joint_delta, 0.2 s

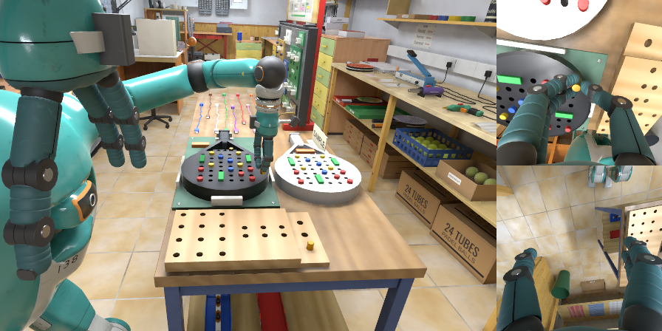R joints 21 139 41 99 -37 104 133, 353 -262 309, 0 0 -100, 0 100 0, 126, tips 0 -75 146, 12 74 147, -12 74 147. L joints 107 76 -61 102 -80 100 -26, 510 255 90, 0 0 -100, 21 -98 0, 1, tips 0 9 145, 12 -8 146, -12 -10 147. Torso joints 387. Base. Camera 485 -477 445, -2 90 -44, 100 4 4

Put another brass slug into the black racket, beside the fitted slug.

R500501500499500501500500 L490566495536518485522499t500488494i500508497m500513494
